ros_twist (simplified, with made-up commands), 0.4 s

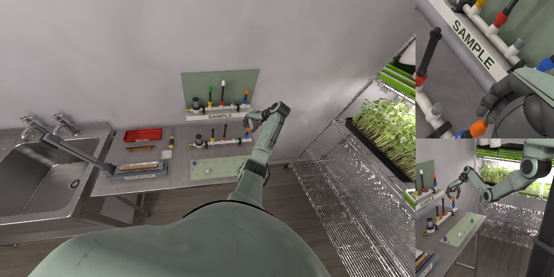R 781 46 154, 0 0 -100, 62 79 0, 35, tips 19 29 148, 31 84 150, 8 84 150, -14 49 79. Base. Head 25 51. Camera 99 32 818, 57 27 -78, 42 -91 0

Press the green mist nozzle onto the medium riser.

twist: {linear: {x: -0.117, y: -0.020, z: 0.091}, angular: {x: 0.00, y: 0.00, z: 0.00}}
gripper: {position: 0.035}
thumb: {thumb_x: 0.000, thumb_y: 0.000, thumb_z: 0.000}
index: {index_x: 0.000, index_y: 0.000, index_z: 0.000}
middle: {middle_x: 0.000, middle_y: 0.000, middle_z: 0.000}
ring: {ring_x: 0.000, ring_y: 0.000, ring_z: 0.000}
cmd_vel: {linear: {x: 0.000, y: 0.000}, angular: {z: 0.000}}
head: {pan: 0.00, tilt: 0.00}
